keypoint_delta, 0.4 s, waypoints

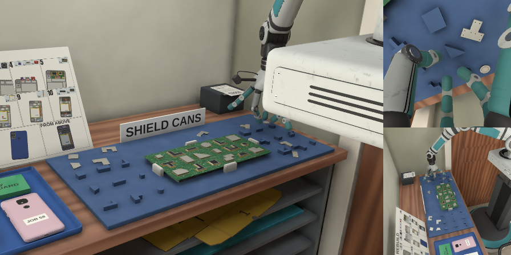R 242 416 1196, 0 100 -1, 74 1 67, 33, tips 0 -25 147, 110 -35 132, 14 20 146, -14 20 147, -112 -36 130. Base. Camera 474, 2 36 93, 100 -5 0

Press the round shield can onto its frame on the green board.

R521509573513500485485500517t500501500i503499497m500501500r500500500l498499498 B500500500
